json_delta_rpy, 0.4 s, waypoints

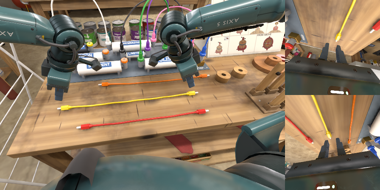R 379 -305 65, -6 -45 -89, 97 -22 5, 24. L 470 122 67, 12 44 -89, -98 18 -5, 24. Base. Head -20 48. Camera 103 -27 382, 63 -23 -74, -34 -94 0

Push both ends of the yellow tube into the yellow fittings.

{"right": {"position": {"x": -11.8, "y": -9.8, "z": -4.5}, "rotation": {"roll": -2.1, "pitch": 2.9, "yaw": 1.9}}, "left": {"position": {"x": -11.3, "y": -1.6, "z": -4.7}, "rotation": {"roll": 2.9, "pitch": 2.2, "yaw": -2.4}}, "base": {"forward": 0.0, "left": -0.2, "turn_left": 0.0}}
